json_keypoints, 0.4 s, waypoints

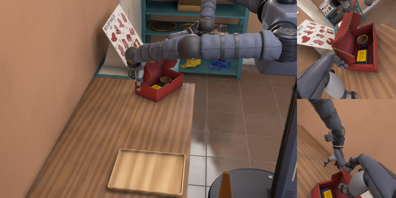R 512 -73 1024, 41 14 -90, 85 29 43, 36, tips 15 21 124, 24 72 125, 6 73 125, -10 40 66, -21 39 60. L 637 -14 896, 0 1 -100, -10 100 1, 71, tips 15 -4 124, 24 -91 125, 6 -90 125, -10 -40 66, -21 -39 59. Base. Camera 361 1552 1763, 13 -85 -51, -99 -15 0
{"right": {"points": [462.7, -89.7, 1132.3, 487.7, -81.7, 1011.9, 535.8, -65.2, 1036.2], "thumb": [15.1, 21.1, 124.2], "index": [23.9, 72.2, 125.2], "middle": [6.1, 72.6, 125.1], "ring": [-10.1, 39.9, 66.4], "little": [-21.1, 38.9, 59.8]}, "left": {"points": [637.2, -15.0, 1015.9, 632.2, 31.1, 896.2, 641.2, -59.6, 895.6], "thumb": [14.8, -3.9, 124.3], "index": [23.7, -90.7, 124.8], "middle": [6.1, -89.5, 125.2], "ring": [-10.1, -40.4, 65.9], "little": [-21.5, -38.7, 59.4]}, "base": [0.0, 0.0, 0.000]}

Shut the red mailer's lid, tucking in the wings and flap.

{"right": {"points": [461.2, -27.7, 1128.7, 500.0, -22.9, 1011.7, 547.6, -16.2, 1041.5], "thumb": [14.3, 21.1, 124.2], "index": [24.2, 72.1, 125.3], "middle": [6.0, 72.3, 125.2], "ring": [-10.2, 39.8, 66.1], "little": [-21.3, 38.8, 59.9]}, "left": {"points": [634.4, -14.9, 989.0, 630.1, 30.4, 869.0, 638.9, -60.3, 869.0], "thumb": [14.8, -4.3, 124.3], "index": [24.3, -91.0, 125.6], "ring": [-10.2, -40.5, 65.3], "little": [-20.7, -39.2, 59.1]}}
